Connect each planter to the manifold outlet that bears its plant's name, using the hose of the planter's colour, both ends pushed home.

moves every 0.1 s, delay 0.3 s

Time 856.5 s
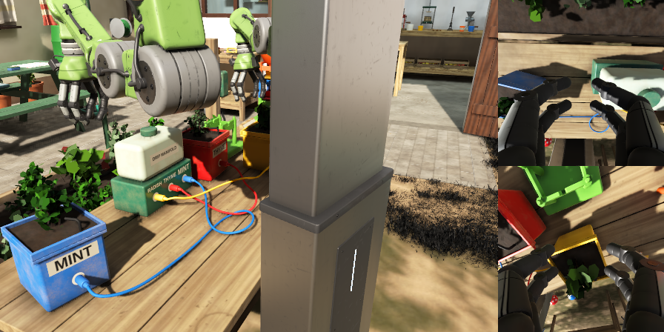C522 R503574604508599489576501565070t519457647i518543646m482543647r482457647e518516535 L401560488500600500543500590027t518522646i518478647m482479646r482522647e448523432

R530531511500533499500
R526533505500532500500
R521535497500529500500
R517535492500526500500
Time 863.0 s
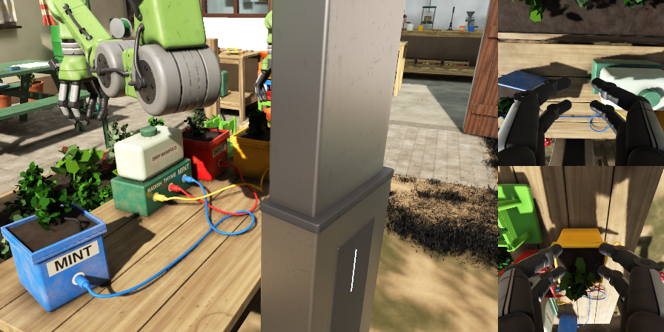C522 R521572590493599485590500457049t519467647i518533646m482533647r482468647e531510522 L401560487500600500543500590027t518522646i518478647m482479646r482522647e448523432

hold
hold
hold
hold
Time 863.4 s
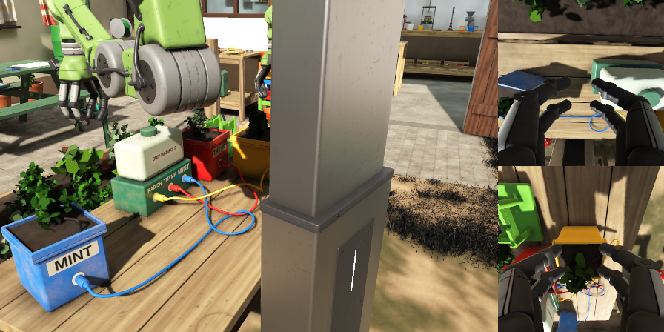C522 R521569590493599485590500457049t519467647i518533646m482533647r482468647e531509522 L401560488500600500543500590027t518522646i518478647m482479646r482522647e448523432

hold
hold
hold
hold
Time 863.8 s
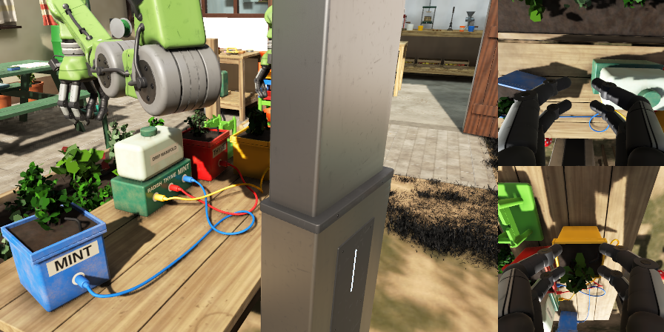C522 R521569590493599484590500457049t519467647i518533646m482533647r482468647e531509522 L401560488500600500543500590027t518522646i518478647m482479646r482522647e448523432

hold
hold
hold
hold
hold
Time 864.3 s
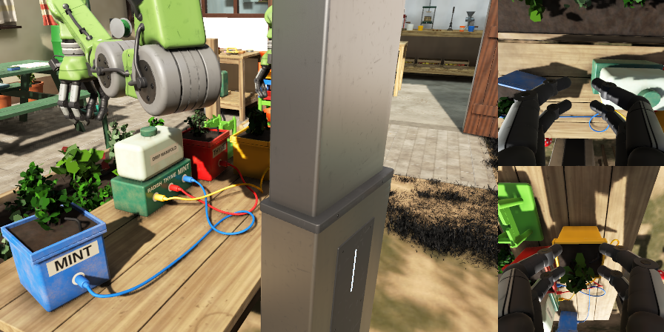C522 R521569590493599484590500457049t519467647i518533646m482533647r482468647e531509522 L401560488500600500543500590027t518522646i518478647m482479646r482522647e448523432

hold
hold
hold
hold
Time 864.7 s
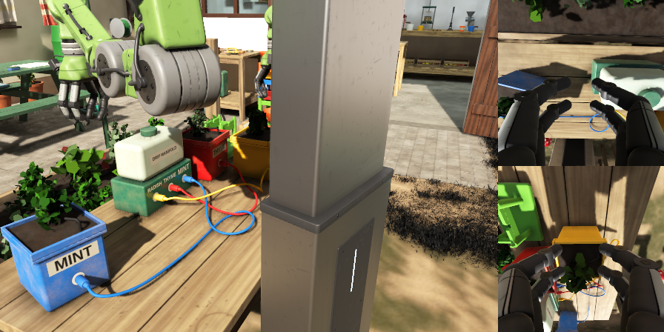C522 R521569590493599484590500457049t519467647i518533646m482533647r482468647e531509522 L401560488500600500543500590027t518522646i518478647m482479646r482522647e448523432

done
